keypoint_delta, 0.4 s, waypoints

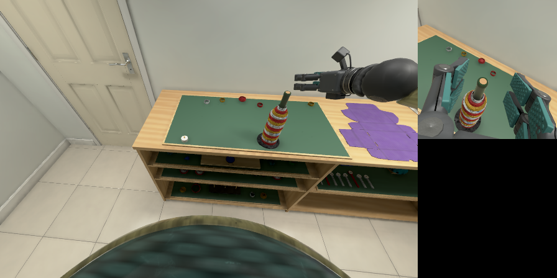R 343 279 523, -18 46 87, 98 0 21, 63. Base. Camera 687, 0 74 67, 100 0 0

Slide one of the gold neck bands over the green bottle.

R415484625521500512524501495 B500500500
